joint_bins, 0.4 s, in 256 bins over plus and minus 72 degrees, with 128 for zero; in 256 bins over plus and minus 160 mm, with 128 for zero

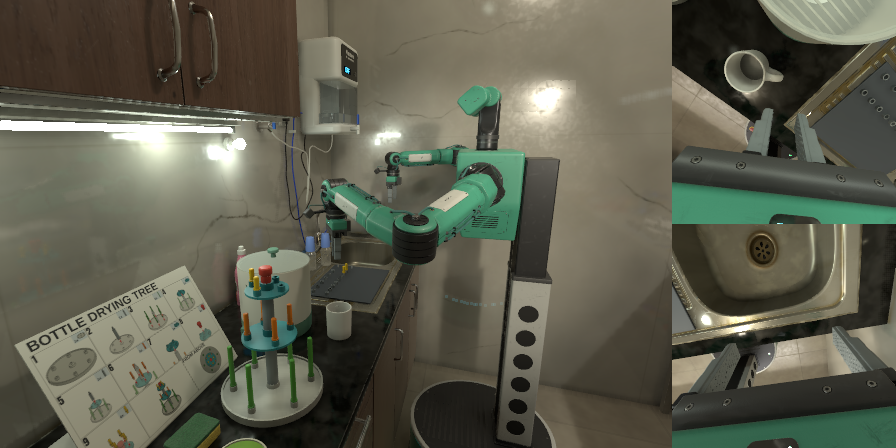R joints 125 79 -122 114 -83 89 -146, 477 -450 289, 0 0 -100, -1 -100 0, 110. L joints 59 68 -53 116 82 -102 75, 498 379 242, 0 1 -100, 52 -85 -1, 26. Torso joints 755. Base. Camera 120 1424 609, 33 -91 -23, -94 -34 -2

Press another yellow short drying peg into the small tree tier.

128 128 128 128 128 128 128 255 129 102 117 127 115 126 136 61 129 128 128 128
